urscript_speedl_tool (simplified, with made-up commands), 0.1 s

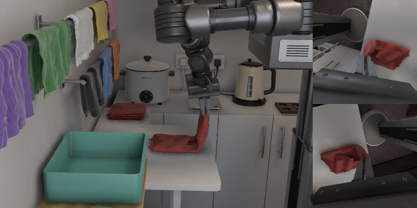R 189 490 1577, 14 98 -16, 99 -15 -2, 4. L 187 490 1468, 15 98 16, -99 15 2, 6. Base. Camera 645, 0 30 95, 100 -1 0

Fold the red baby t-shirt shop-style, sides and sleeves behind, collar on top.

right: speedl(in_tool([0.007, -0.113, -0.006, -0.18, 0.04, 0.02]), a=5)
right: rq_move(240)
left: speedl(in_tool([-0.005, 0.119, 0.005, 0.21, 0.00, -0.04]), a=5)
left: rq_move(255)
set_base([0.000, 0.000, 0.00])
